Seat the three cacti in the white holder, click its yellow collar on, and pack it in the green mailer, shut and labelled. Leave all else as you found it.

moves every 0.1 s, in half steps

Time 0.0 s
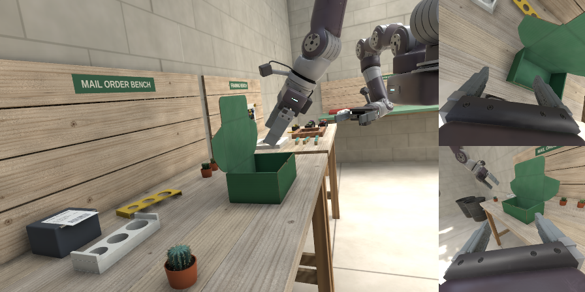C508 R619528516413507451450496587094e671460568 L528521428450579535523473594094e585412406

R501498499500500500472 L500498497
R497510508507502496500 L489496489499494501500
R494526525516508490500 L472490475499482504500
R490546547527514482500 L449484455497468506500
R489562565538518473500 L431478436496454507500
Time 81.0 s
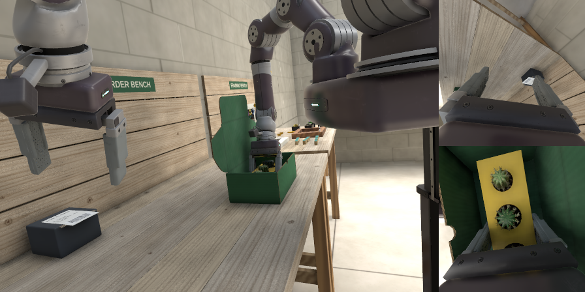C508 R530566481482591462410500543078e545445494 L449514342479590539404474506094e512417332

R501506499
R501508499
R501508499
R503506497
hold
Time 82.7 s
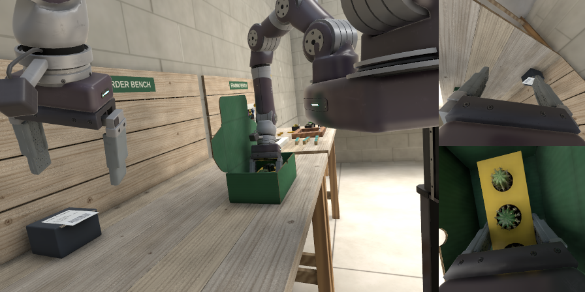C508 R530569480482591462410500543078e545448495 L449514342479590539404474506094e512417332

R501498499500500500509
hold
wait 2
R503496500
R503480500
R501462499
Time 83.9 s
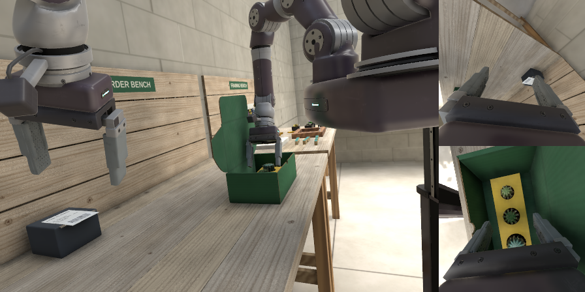C508 R530552481482591462410500543087e547432490 L449514342479590539404474506094e512417332

R501442499
R501450499
R501464499
R503480497
hold
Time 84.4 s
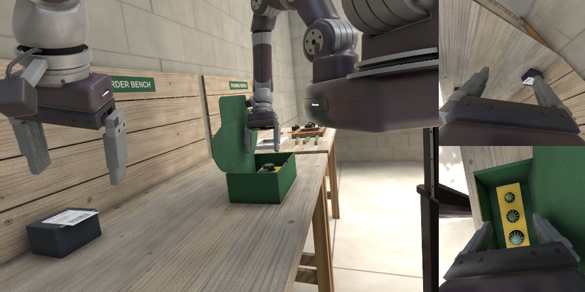C508 R530541480482591462410500543087e549423486 L449514342479590539404474506094e512417332

hold
hold
B498497498
B492490493
B485481487
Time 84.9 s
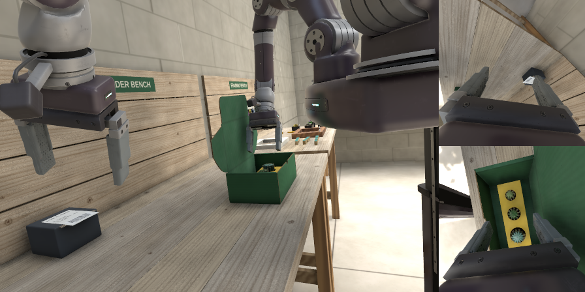C508 R533541482482591463410500544087e552423488 L450515345479590539404475508094e514417334

B477472480
B470464474
R507500507 B465457470
B462453467
B459450464
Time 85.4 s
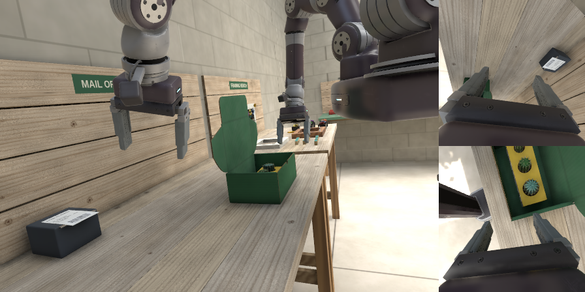C508 R566541506477591464416500554087e582422507 L469514378483590541405474518094e529417357

B458450464
B460452465
B463455468
B467460471
B472466476
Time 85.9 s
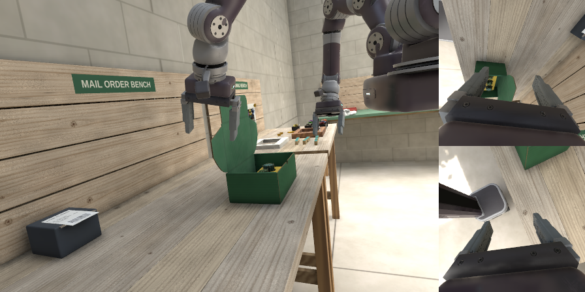C508 R606541527473590467423500564087e622423526 L494513412488590542408474530094e550417385

B479474481
B487483488
B494493495
hold
hold
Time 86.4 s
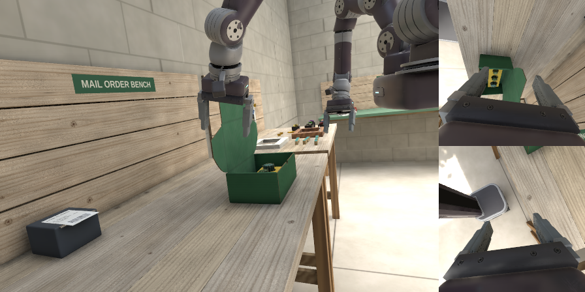C508 R615541531472591468425500566087e635422531 L500514419490590543409474532094e558417393

hold
hold
hold
hold
hold
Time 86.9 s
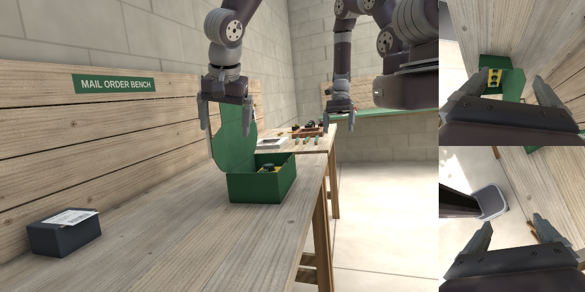C508 R615541531472591468425500566087e635423531 L500514420490590543409474532094e558417393

hold
hold
R490486499506486506497 L496488516500500500460
R479472499513470510496 L489478537500500500460
R465458499517454514497 L482474558500500500462
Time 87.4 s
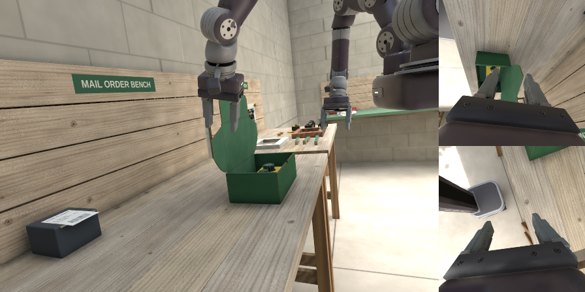C508 R611537531473591470416492553080e634420529 L498511425490590543409474532040e558417395

R453448499521440518500 L476476575
R448442499524434521497 L473496581
R445438499524432521500 L473516578
R445438499524432521497 L479524561
R445438499525432523500 L489520540
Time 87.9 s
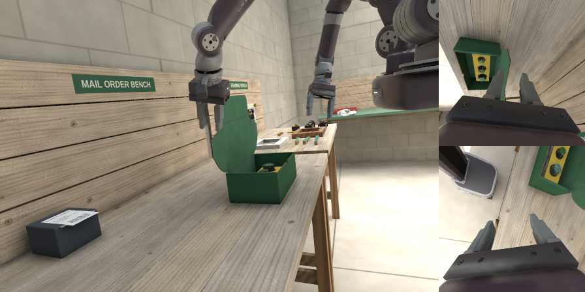C508 R596522531474593474405470490074e628410516 L491513444490590543409475532036e552421405

R445438499525430523497 L496510518501500501500
R445438499524430521500
R445438499524430521497
R445440499524432521500 L501498499
R443446500523432520497
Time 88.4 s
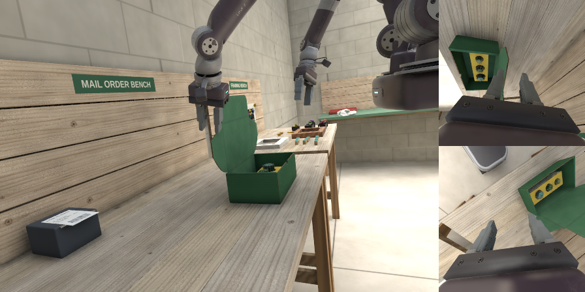C508 R581505531471593479440465428065e627403505 L491514446490590543409474532036e551423406

R441454500524432518500
R438470500525430520497
R436486498524430521500
R432506497524432521497
R428520498524432521500
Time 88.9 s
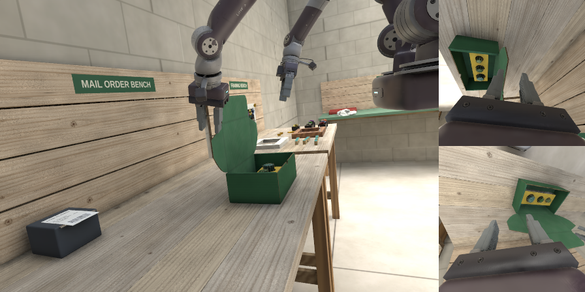C508 R563501531468593481503481402059e621405504 L491514446490590543409474532036e551423406

R425528498524432521497
R425532498527432521500
R425532498528432523497
R426532497525432523500
R428532496524434521497
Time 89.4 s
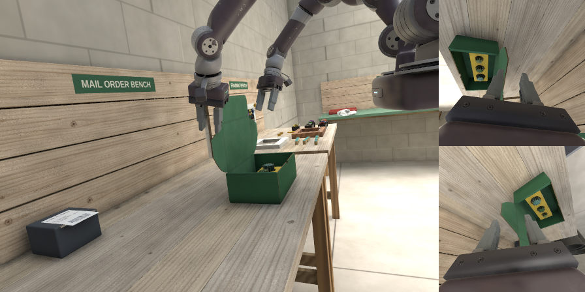C508 R542510530464591481564509424050e608415508 L491514446490590543409474532036e552423406

R434528498525440520500
R448522499520454517497
R466516497511470511500
R486508500507486507497
R499502501503496503500
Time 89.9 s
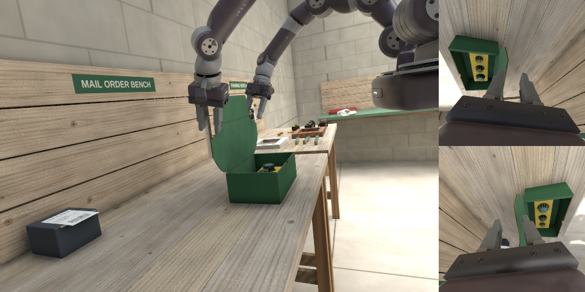C508 R531514530461590481583526450044e600423509 L491514446490590543409474532036e552423406

R503500500500500500497
hold
R501502499499502501494 L501502499
R501514493493502501500 L506514497503498497500
R501528487489500500500 L508528497506498492500
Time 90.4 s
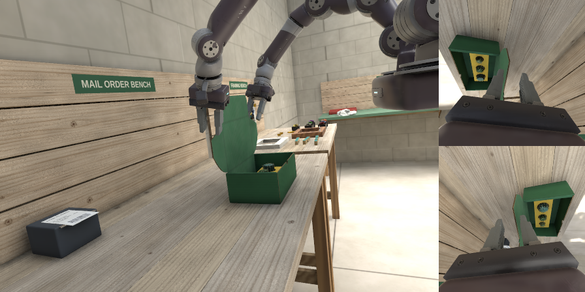C508 R531517529461589478583524449035e600424510 L492516445491589544408475531036e551423406

R499538484484498499500 L510538501509500486500
R496540484482496499500 L510542507510504484500
R496534484484496499500 L508536511509504486500
R499526487487496499500 L507526510507504490500
R501512493 L507512504
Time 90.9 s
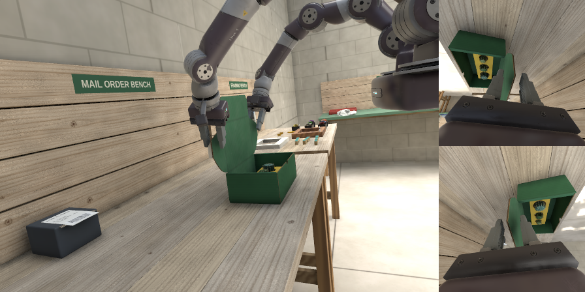C508 R529526526463586465585515449035e595433514 L493526448503586550407484532036e545433406

R503502497 L506502500501500499500
hold
hold
R501500499500500500474 L501498499500500500474
hold
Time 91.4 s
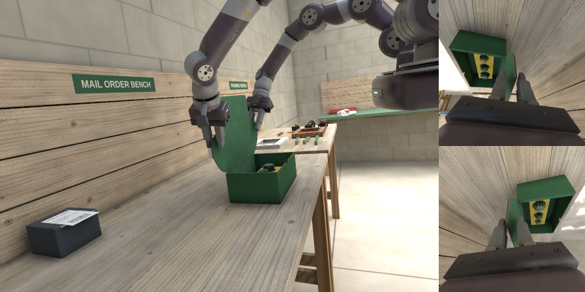C508 R529526526463586465585515449011e595434515 L493526448504586551407485532011e544433406

R503498500
hold
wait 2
R503498500500502500500 L501498499500498500500
R504498499500510500500 L504498499500490500500
R508498497500520500500 L508498497501478501500
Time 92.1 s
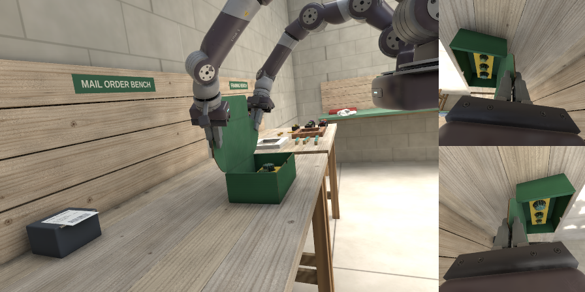C508 R530526525462586466582515445010e595433514 L494526448501586551405485528010e545433406

R513498493501532501500 L514498494501466501500
R516496490503542500500 L517498494499458501500
R516496487500546500500 L518498496500454500500
R513496487500548500500 L520498497500452500500
R513498484500550500500 L520498500500450500500
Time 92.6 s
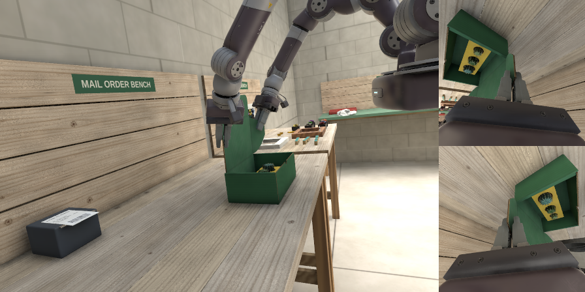C508 R533526523452586484554515417010e601426508 L498526447481586547402485488010e553426406

R513498484500550500500 L520498500500450500500
R511496483501550501500 L521498501500450500500
R510496482501548501500 L520498503500450500500
R510496482500548500500 L518498504500452500500
R507498482500548500500 L518498504500452500500
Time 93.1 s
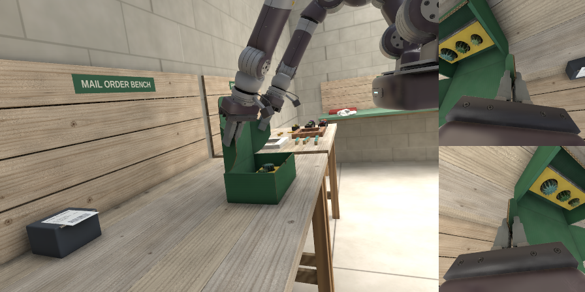C508 R536526519450586507511515402010e604423497 L503526447462586533418485445010e564422410

R504498482501548499500 L518498507500452500500
R504498482501550499500 L517498509500450500500
R503498480501550501500 L517500509500450503500
R504500479501548504500 L518500510501452504500
R507502479503546508500 L520502509504452507500
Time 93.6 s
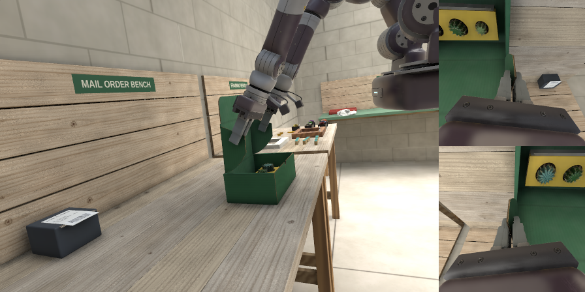C508 R537527513457585530466515407011e602422488 L507526450449585514451485414011e571422417

R510504479506544514500 L521506507507454513500
R517510477508536523500 L527512501513464521500
R524516479513526533500 L530518493517474531500
R531524483518516538500e541558470 L531524483517484540500e541554493
R534528486521506541500e506548477 L530528482518492544500e511542520
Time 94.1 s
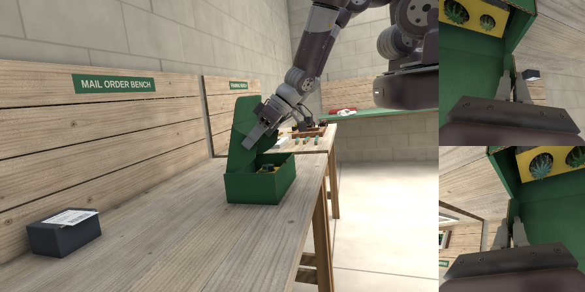C508 R542530508445567550440510421012e612434478 L515530449426566509479489403012e583433416

R528534489521502544500e470548479 L525534489520498545500e491548540
R524540490520500545500e451564476 L523536492520500545500e483564554
R523542492518500541500 L521538490520500542500
R520540494517502537500 L518536490517500540500
R518532496514502528500 L516530490511500531500
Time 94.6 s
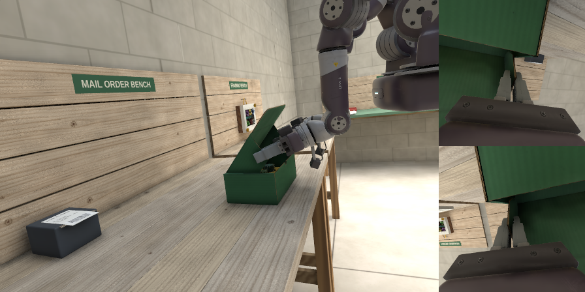C508 R547539505425530558439500421011e603452472 L520539447406530519480500402011e581452428

R516526499510502518500 L511522494507500521500
R511514500506502508500e475532491 L507512496e491530523
L503504497501498501500e491508517
R504504501
hold
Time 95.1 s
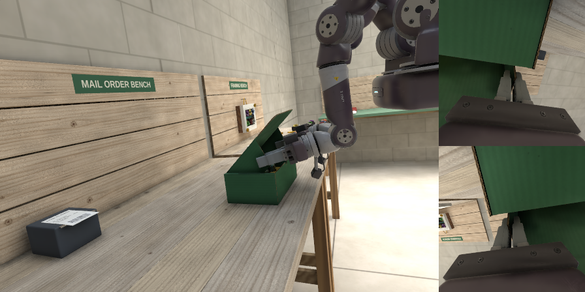C508 R548541504423522559439499421010e599460470 L521541447405522520480502402011e580460432

hold
hold
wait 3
L499500499499498499540
L499500499499498499540
L500500500500500500527
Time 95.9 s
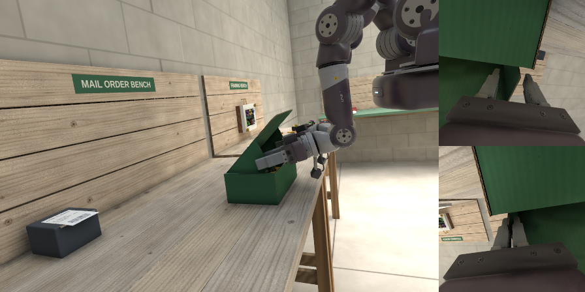C508 R548541504423523559439499421010e599460470 L521542447405523520480501402056e579460432

L503498500500500500500
L506496497501504496500
L510492493504512490500
L517490486510524482500
L523486480514534472500
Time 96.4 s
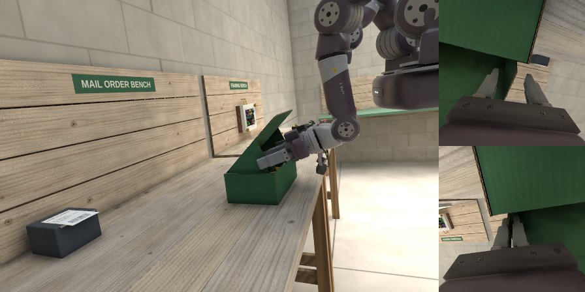C508 R548542505423523559439499421010e599460470 L523540445411531533468509406055e577455427

L528482477517538466500
L533480476520538463500
L534474477523534458500
L534466477523524452500
L533462479520516449500
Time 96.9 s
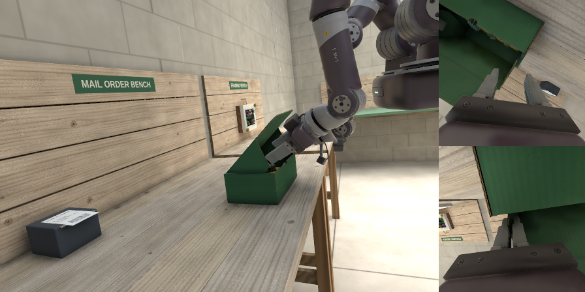C508 R548542504423523559439499421010e599460470 L532533438441551562454542422055e567437403

L531458483520508446500
L530456487518504445500
L528452494514500443500
L530448507513498442500
L532442521510494442500
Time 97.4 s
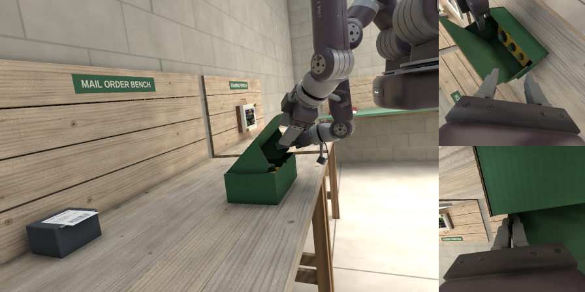C508 R548542504423523560439499421010e599460470 L540521436472565571483569430055e567418394

L532438538504492442500
L531434557500488443500
L527448572496486445500
L517470582493488448500
L506494585492488455500
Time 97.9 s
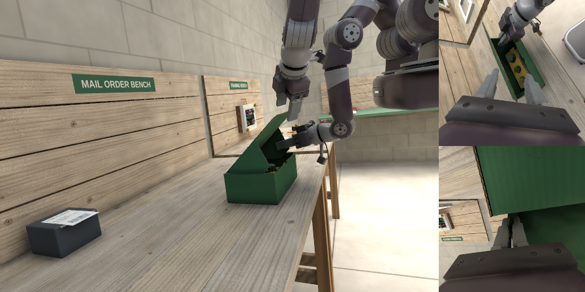C508 R548542504423523560439499421010e599460470 L546509453499575566526564428055e572402403

L496516578493490465500
L496532558493494476500
L501536530497496489500
L506526508
L504512501501500499500
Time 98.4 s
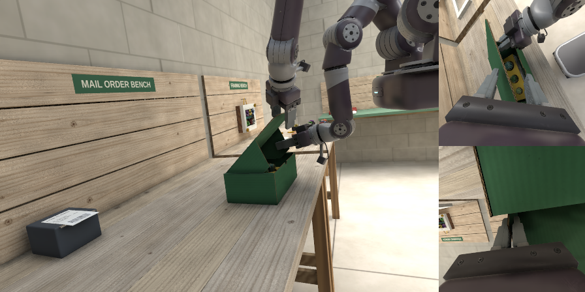C508 R548542505423523560439499421010e599460470 L546516463508577563539556427055e564408414

hold
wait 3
L503498500
L504498501
hold
hold
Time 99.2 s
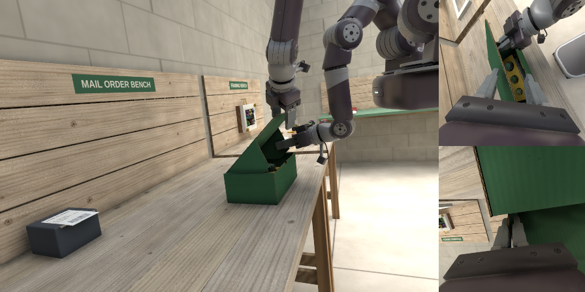C508 R548542505423523560439499421010e599460470 L546517463509577563539556427055e564408414

hold
R501498501499502501540
R501498501499502501540
R501498501500500500540
R503500500500500500540
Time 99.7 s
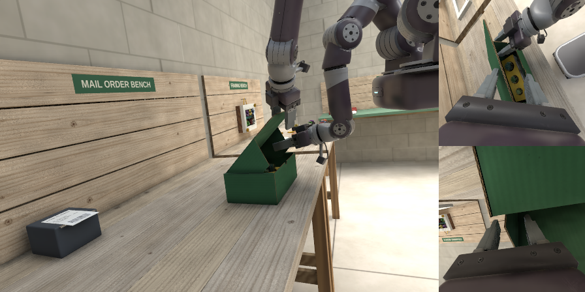C508 R548542505423524560438499421068e599460470 L546517463508577563539556427055e564408414

R504498499500500500540
R501498499500500500511
hold
hold
R508496497500492497500
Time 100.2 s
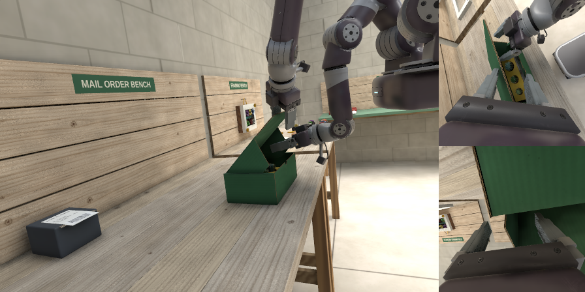C508 R548542505423524559439499421094e599460470 L546517463508577563539556427056e564408414

R520490492497480492500
R533484484494464486500 L503498500
R545482480492450480500e484448575 Le501500499
R551476486496442476500
R549466501501438473500
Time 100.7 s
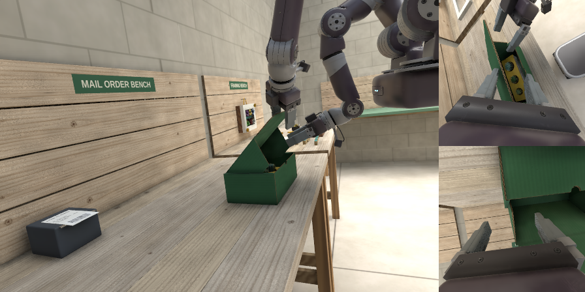C508 R558537501412541524476504403094e600448486 L546516463509577563539556427056e564408414

R540456526513438476500
R530448552527442479500
R513448561540442483500
R493456552547440490500
R473468535547440496500 L507504493500502503500
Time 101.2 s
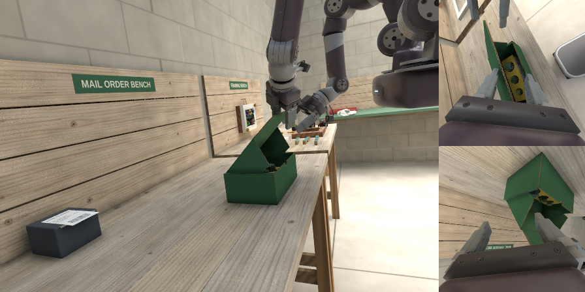C508 R561525514416554491531534411094e617427510 L546516463508577563539556427056e564408414

R460476520547440501500 L517516489500504503500
R452480506545440506500 L527526484500504503500
R448484496542440509500 L533530482501506504500
R446488491542440511500 L537532480500506506500
R448490490542440511500 L535532482500506506500
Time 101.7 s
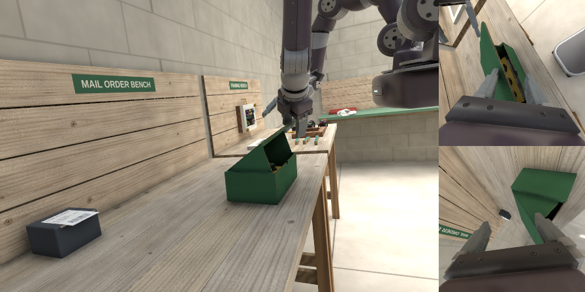C508 R547521514424557469565565462094e613426512 L554524460508577563533558425056e563412414

R446492489542440511500 L534534483501506504500
R443496486542440511500 L531538486501506504500
R443502480542440511500 L528540489500506503500
R442510473541440513500e448516496 L527540490499506504500
R441518463540440514500 L525540492499506504500
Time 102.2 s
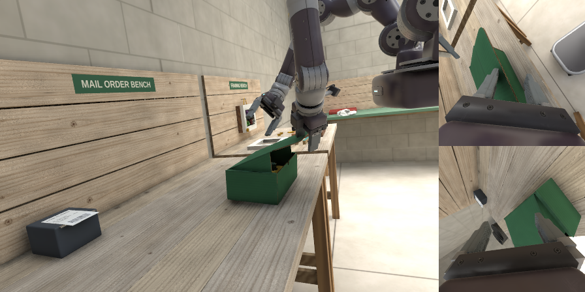C508 R531523509441566454560574529094e601429512 L561535457508577564527560424056e561421416

R441530452535440516500 L523540492500504503500
R442538442533440516500 L520540492500504503500
R442546436533442516500 L517538494500504503500
R442550433533444516500 L514538494500504503500
R445550436530446516500 L513538496
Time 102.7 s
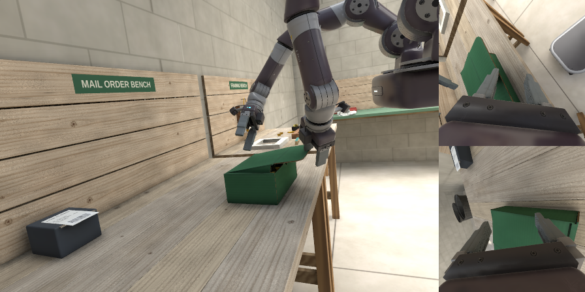C508 R514535493460575448520563575094e585442505 L565546455509577564522561424056e558432419

R456548442524454513500 L513536496500502503500
R477544455516470510500 L513534496500504503500
R497538466508484506500 L510524496
R510534476 L506510500
R511522486
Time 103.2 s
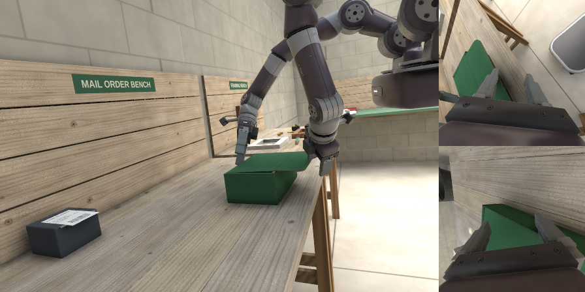C508 R510546483466579449500555584094e578453499 L567552455509576564520561424056e556440421

R507508496
hold
hold
hold
hold
R504498499500498500500 L493510507
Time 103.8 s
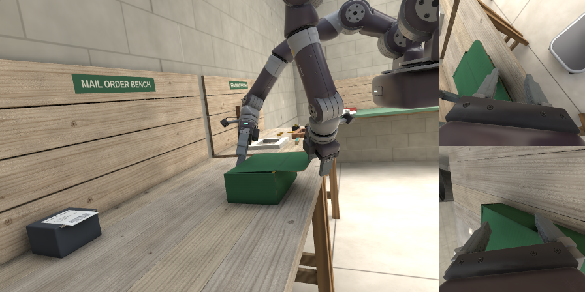C508 R511546483466579449501555584094e578453498 L566553455509577564520561424055e556440421

L486524514
R504500499 L482530516500502500500
L477530517500502503500
L472528517500502503500
L469526517499504504500
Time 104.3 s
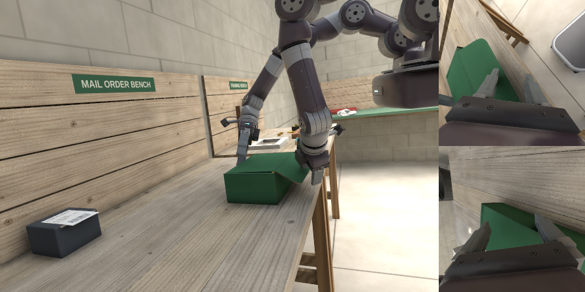C508 R511546483466579449500555584094e578453499 L561560459510576564518562423055e553447423

L466518514499506507500
L469506514503506511500
L489494511506508520500
L510482510507510530500
L524472510510512535500
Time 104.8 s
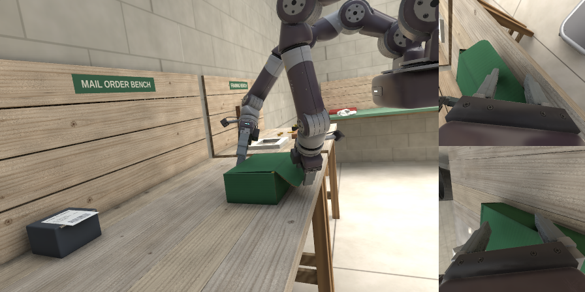C508 R511547483466579449500555584094e578453499 L558559462503574567499567426056e554448424

L528464509513510535500
L523454506510504524500
L516446504507496510500
L510448501504492499500
L504458501503492492500
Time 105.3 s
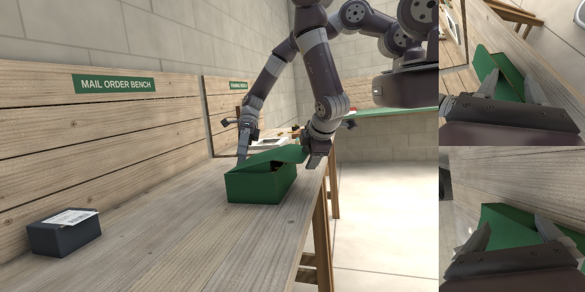C508 R511547483466579448500555584094e578453498 L562547464493569572491571430055e563440424

L503474500501494493500
hold
hold
hold
L487490507
L473480516
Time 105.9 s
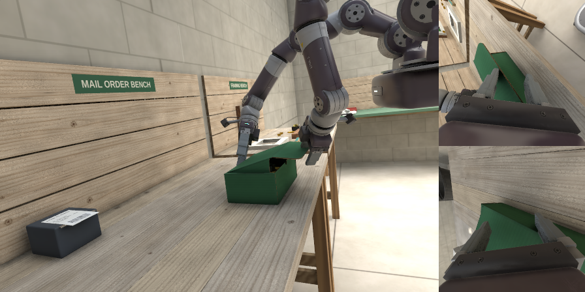C508 R511547483466579448500555584094e578453498 L561544464493569572494571430055e563436424

R501498499 L467476518499502499500
L465478521
L459482524500500500500
L456486527499496499500
L460498525497490492500
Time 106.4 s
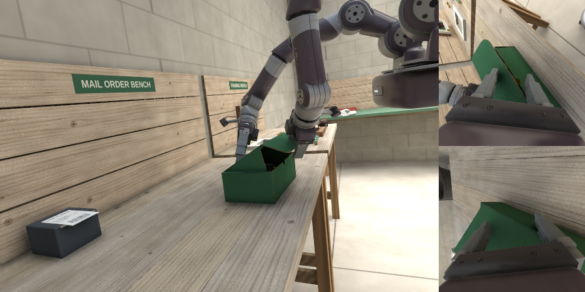C508 R510546484465579449498554584094e578454499 L553538468494568573495573432059e561431422

L467510521496484484500
L479514513494482483500
L492508506497484486500
L499504501497490492500
hold
